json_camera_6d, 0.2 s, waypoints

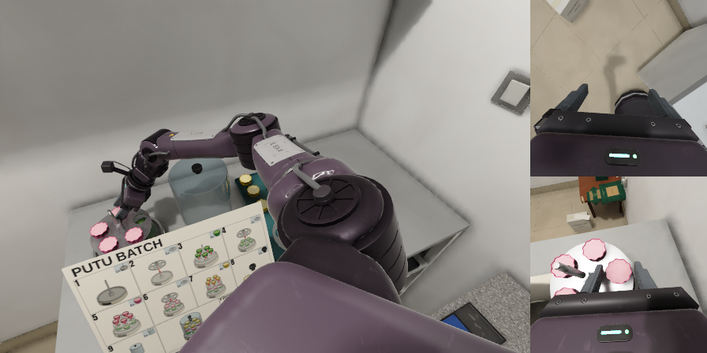R -436 104 772, -65 67 36, -32 -67 67, 56. L -567 557 380, -10 68 73, 40 -64 65, 110. Base. Head -66 45. Camera 749, 0 -71 -70
{"right": {"position": [-0.436, 0.104, 0.772], "rotation": [-0.692, -0.324, -0.645, -0.315, -0.668, 0.674], "gripper": 0.056}, "left": {"position": [-0.567, 0.557, 0.380], "rotation": [-0.910, -0.358, 0.208, 0.402, -0.644, 0.651], "gripper": 0.110}, "base": [0.000, 0.000, 0.000], "head": [-1.157, 0.779]}

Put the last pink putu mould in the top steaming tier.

{"right": {"position": [-0.435, 0.089, 0.758], "rotation": [-0.693, -0.319, -0.647, -0.315, -0.672, 0.670], "gripper": 0.060}, "left": {"position": [-0.567, 0.557, 0.380], "rotation": [-0.910, -0.358, 0.208, 0.402, -0.644, 0.651], "gripper": 0.110}, "base": [0.000, 0.000, 0.000], "head": [-1.156, 0.780]}
